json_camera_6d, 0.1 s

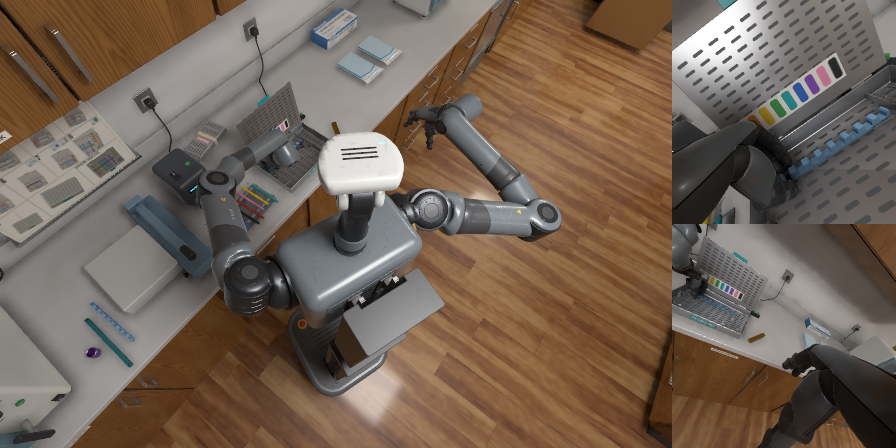R 285 -308 1138, -4 44 90, -52 -78 36, 96, tips 17 -13 122, 29 106 123, 6 107 125, -18 107 121. L -248 -238 1328, -5 35 94, 79 58 -18, 19, tips 17 -29 124, 25 -65 124, 6 -65 125, -13 -40 66. Base. Camera 1121, 4 -44 -90
{"right": {"position": [0.285, -0.308, 1.138], "rotation": [-0.852, 0.452, -0.264, -0.522, -0.776, 0.356], "gripper": 0.096, "thumb": [0.017, -0.013, 0.122], "index": [0.029, 0.106, 0.123], "middle": [0.006, 0.107, 0.125], "ring": [-0.018, 0.107, 0.121]}, "left": {"position": [-0.248, -0.238, 1.328], "rotation": [0.606, -0.734, 0.306, 0.794, 0.581, -0.178], "gripper": 0.019, "thumb": [0.017, -0.029, 0.124], "index": [0.025, -0.065, 0.124], "middle": [0.006, -0.065, 0.125], "ring": [-0.013, -0.040, 0.066]}, "base": [0.000, 0.000, 0.000]}

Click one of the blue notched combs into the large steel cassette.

{"right": {"position": [0.285, -0.308, 1.139], "rotation": [-0.852, 0.452, -0.264, -0.522, -0.775, 0.356], "gripper": 0.096, "thumb": [0.017, -0.013, 0.122], "index": [0.029, 0.106, 0.124], "middle": [0.006, 0.107, 0.125], "ring": [-0.018, 0.107, 0.121]}, "left": {"position": [-0.248, -0.240, 1.325], "rotation": [0.606, -0.734, 0.306, 0.794, 0.581, -0.178], "gripper": 0.018, "thumb": [0.017, -0.029, 0.124], "index": [0.025, -0.065, 0.124], "middle": [0.006, -0.065, 0.124], "ring": [-0.014, -0.041, 0.066]}, "base": [0.000, 0.000, 0.000]}
